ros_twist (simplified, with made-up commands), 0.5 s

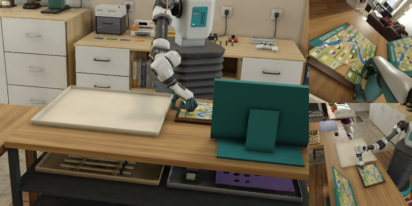R 606 -271 26, -1 -1 -100, 45 89 -1, 19, tips 17 23 107, 17 71 108, 6 44 74, -10 40 65, -22 39 59. Base. Camera 2205 -920 708, -89 29 -35, 30 95 3

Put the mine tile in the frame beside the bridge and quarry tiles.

twist: {linear: {x: -0.069, y: 0.030, z: 0.119}, angular: {x: -0.05, y: -0.13, z: -0.01}}
gripper: {position: 0.039}
thumb: {thumb_x: -0.006, thumb_y: -0.028, thumb_z: 0.019}
index: {index_x: -0.004, index_y: 0.028, index_z: 0.018}
middle: {middle_x: 0.000, middle_y: 0.000, middle_z: 0.000}
ring: {ring_x: 0.000, ring_y: 0.000, ring_z: 0.000}
little: {little_x: 0.000, little_y: 0.000, little_z: 0.000}
cmd_vel: {linear: {x: 0.000, y: 0.000}, angular: {z: 0.000}}
